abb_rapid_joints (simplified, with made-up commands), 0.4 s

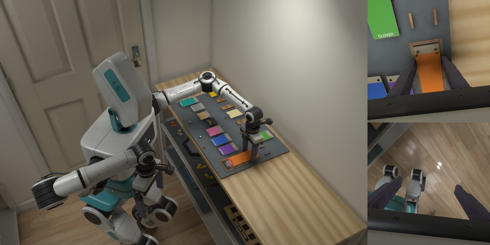R joints -10 134 46 119 -38 91 -128, 297 -224 249, 0 0 -100, 0 -100 0, 128. L joints 104 47 -108 79 101 -85 78, 539 321 34, 0 0 -100, 74 -67 0, 60. Torso joints 243. Base. Camera 726 -838 1308, -31 67 -68, 92 39 -3
T_ROB_R: MoveAbsJ [-10.0,134.3,46.4,118.7,-37.7,90.7,-128.0], v10, fine, tool0;
T_ROB_R: g_MoveTo 128.0;
T_ROB_L: MoveAbsJ [104.0,46.9,-107.6,79.0,100.7,-84.8,77.8], v10, fine, tool0;
T_ROB_L: g_MoveTo 60.4;
Set_torso [242.8];
Set_base [0.0,0.0,0.0];

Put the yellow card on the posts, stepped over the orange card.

T_ROB_R: MoveAbsJ [-9.9,134.1,46.3,119.0,-37.8,90.6,-128.0], v10, fine, tool0;
T_ROB_L: MoveAbsJ [106.5,47.0,-108.3,79.1,102.1,-86.2,77.6], v30, fine, tool0;
T_ROB_L: g_MoveTo 72.2;
Set_torso [244.0];
